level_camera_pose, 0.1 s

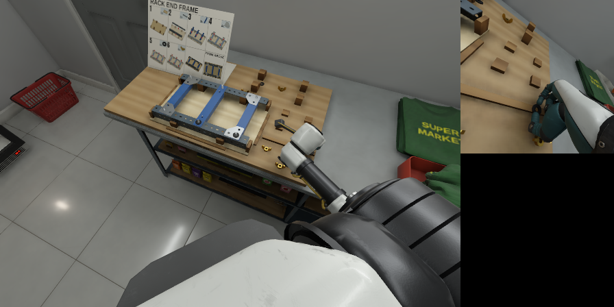R 275 679 450, 0 100 0, 63 0 77, 9, tips 18 30 107, 18 62 108, 6 44 68, -10 40 60, -21 40 55. Base. Head -26 57. Camera 709, 0 84 54, 100 0 0
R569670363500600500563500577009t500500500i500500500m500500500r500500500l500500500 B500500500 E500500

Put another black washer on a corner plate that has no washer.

R569670363500600500563500577000t500502499i501496499m500500498r500500499l500500499
